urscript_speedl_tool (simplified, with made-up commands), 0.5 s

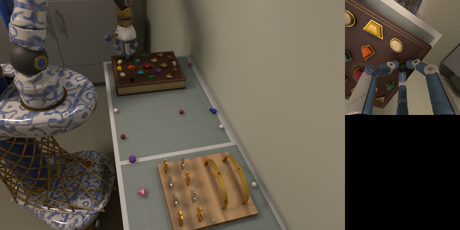R -161 639 990, 0 100 1, -24 0 97, 19, tips 0 -18 147, 15 8 147, -15 8 146. Base. Camera 711, 5 72 70, 100 -7 0

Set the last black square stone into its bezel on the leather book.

speedl(in_tool([0.000, 0.000, 0.006, 0.00, 0.00, 0.00]), a=5)
rq_move(248)
set_thumb([0.000, -0.012, 0.003])
set_index([0.012, 0.011, 0.008])
set_middle([-0.011, 0.007, 0.006])
set_base([0.000, 0.000, 0.000])
